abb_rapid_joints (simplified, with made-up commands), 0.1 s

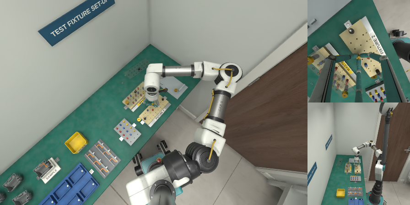R joints 112 51 -105 116 -84 83 102, 455 -158 52, 0 0 -100, -78 63 0, 8, tips 0 -10 199, 9 5 199, -8 5 199. Torso joints 242. Base. Camera 151 -31 939, 33 -15 -93, -42 -91 0
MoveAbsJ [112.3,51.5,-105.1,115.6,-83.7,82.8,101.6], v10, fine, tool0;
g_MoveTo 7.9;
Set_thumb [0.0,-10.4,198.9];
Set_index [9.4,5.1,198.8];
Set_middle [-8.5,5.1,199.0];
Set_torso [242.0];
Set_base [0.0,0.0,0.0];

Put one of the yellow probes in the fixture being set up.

MoveAbsJ [112.1,51.6,-105.2,115.7,-84.0,82.6,101.5], v10, fine, tool0;
g_MoveTo 0.0;
Set_thumb [0.0,-6.2,197.9];
Set_index [3.4,1.1,196.8];
Set_middle [-2.5,1.1,197.0];
Set_base [0.0,-0.3,0.0];
